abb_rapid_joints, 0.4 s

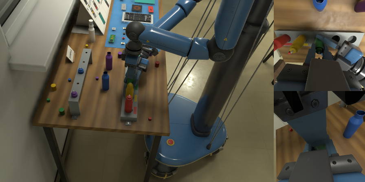R joints -41 -3 68 74 -26 -87, 363 152 63, 30 81 -50, 94 -34 0, 34. L joints -14 -10 106 0 -95 4, 361 148 114, 0 0 -100, -16 -99 0, 24. Torso joints 765. Base. Camera 367 957 891, -3 -67 -74, -100 -4 8
T_ROB_R: MoveAbsJ [-40.6,-3.4,67.8,73.5,-26.2,-87.4], vmax, fine, tool0;
T_ROB_R: g_MoveTo 34.2;
T_ROB_L: MoveAbsJ [-13.6,-10.5,105.6,-0.2,-95.2,4.3], vmax, fine, tool0;
T_ROB_L: g_MoveTo 24.3;
Set_torso [765.0];
Set_base [0.0,0.0,0.0];

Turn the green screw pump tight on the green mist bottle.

T_ROB_R: MoveAbsJ [-40.7,-3.5,67.9,73.7,-26.1,-87.5], vmax, fine, tool0;
T_ROB_R: g_MoveTo 0.1;
T_ROB_L: MoveAbsJ [-13.2,-10.5,104.9,0.2,-94.3,-45.4], vmax, fine, tool0;
T_ROB_L: g_MoveTo 0.3;
Set_base [-0.1,0.0,0.0];
